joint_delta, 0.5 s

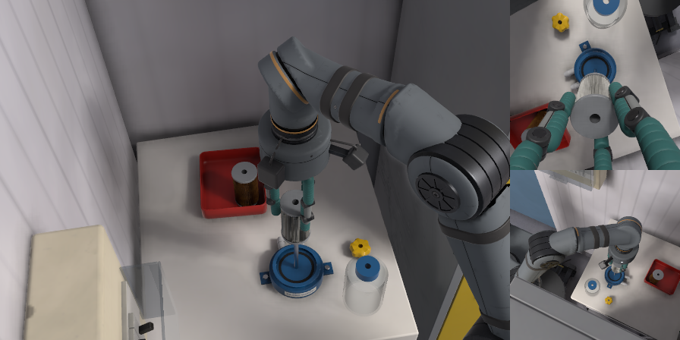R joints 6 -45 22 80 -28 94 -97, 506 218 219, 0 0 -100, -95 -31 0, 47. Torso joints 793. Camera -72 317 1089, 61 -4 -79, -14 -99 -5

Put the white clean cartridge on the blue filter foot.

R546442552620583281594491
